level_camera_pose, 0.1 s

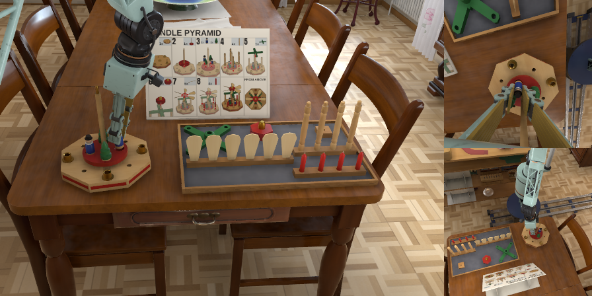R -261 679 1040, -25 97 7, -24 1 -97, 22. Base. Camera 1544, 2 57 82, 100 -4 0
R435670510475597507476501403022 B500500500

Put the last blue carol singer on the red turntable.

R435672510475597506476500403011
